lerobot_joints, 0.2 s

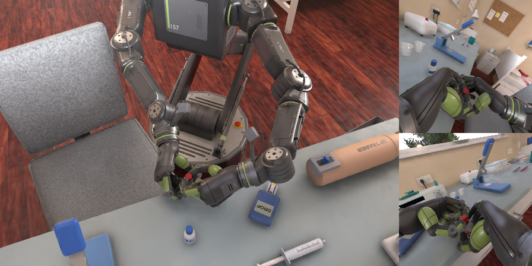R joints 83 -20 -90 34 -144 23 -67, 664 284 14, 23 81 -54, 97 -16 17, 22, tips 16 20 106, 17 71 108, 6 45 79, -10 40 66, -22 39 60. L joints 76 42 -61 42 135 -67 -3, 650 262 47, -14 -89 -44, -99 17 -2, 4, tips 18 -32 107, 18 -58 107, 6 -45 63, -10 -43 56, -22 -42 51. Torso joints 174. Camera 1031 474 720, -59 -27 -76, -41 91 -1
{"right_j1.pos": 82.8, "right_j2.pos": -20.1, "right_j3.pos": -89.8, "right_j4.pos": 33.7, "right_j5.pos": -144.1, "right_j6.pos": 23.4, "right_j7.pos": -67.5, "right_grip.pos": 23, "right_thumb_x.pos": 16.2, "right_thumb_y.pos": 20.3, "right_thumb_z.pos": 105.9, "right_index_x.pos": 16.8, "right_index_y.pos": 70.8, "right_index_z.pos": 107.6, "right_middle_x.pos": 6.0, "right_middle_y.pos": 44.7, "right_middle_z.pos": 79.0, "right_ring_x.pos": -9.9, "right_ring_y.pos": 40.0, "right_ring_z.pos": 66.2, "right_little_x.pos": -21.5, "right_little_y.pos": 38.8, "right_little_z.pos": 59.7, "left_j1.pos": 76.3, "left_j2.pos": 41.9, "left_j3.pos": -61.4, "left_j4.pos": 41.5, "left_j5.pos": 134.6, "left_j6.pos": -66.6, "left_j7.pos": -3.2, "left_grip.pos": 5, "left_thumb_x.pos": 18.3, "left_thumb_y.pos": -32.3, "left_thumb_z.pos": 107.1, "left_index_x.pos": 18.4, "left_index_y.pos": -58.1, "left_index_z.pos": 107.4, "left_middle_x.pos": 6.5, "left_middle_y.pos": -45.3, "left_middle_z.pos": 62.6, "left_ring_x.pos": -10.3, "left_ring_y.pos": -43.2, "left_ring_z.pos": 55.6, "left_little_x.pos": -21.9, "left_little_y.pos": -42.0, "left_little_z.pos": 50.9, "t1.pos": 174.0}

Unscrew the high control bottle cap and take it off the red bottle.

{"right_j1.pos": 82.8, "right_j2.pos": -20.1, "right_j3.pos": -89.8, "right_j4.pos": 33.7, "right_j5.pos": -144.1, "right_j6.pos": 23.4, "right_j7.pos": -67.5, "right_grip.pos": 19, "right_thumb_x.pos": 17.2, "right_thumb_y.pos": 23.7, "right_thumb_z.pos": 104.9, "right_index_x.pos": 16.5, "right_index_y.pos": 70.5, "right_index_z.pos": 108.1, "right_middle_x.pos": 6.0, "right_middle_y.pos": 42.7, "right_middle_z.pos": 79.2, "right_ring_x.pos": -9.9, "right_ring_y.pos": 40.0, "right_ring_z.pos": 66.4, "right_little_x.pos": -21.1, "right_little_y.pos": 38.8, "right_little_z.pos": 59.0, "left_j1.pos": 77.8, "left_j2.pos": 40.7, "left_j3.pos": -62.3, "left_j4.pos": 38.9, "left_j5.pos": 133.4, "left_j6.pos": -67.9, "left_j7.pos": -3.4, "left_grip.pos": 0, "left_thumb_x.pos": 17.8, "left_thumb_y.pos": -38.3, "left_thumb_z.pos": 104.0, "left_index_x.pos": 19.2, "left_index_y.pos": -52.2, "left_index_z.pos": 104.6, "left_middle_x.pos": 6.5, "left_middle_y.pos": -44.6, "left_middle_z.pos": 63.3, "left_ring_x.pos": -10.1, "left_ring_y.pos": -42.7, "left_ring_z.pos": 55.7, "left_little_x.pos": -21.5, "left_little_y.pos": -42.0, "left_little_z.pos": 50.9, "t1.pos": 174.0}
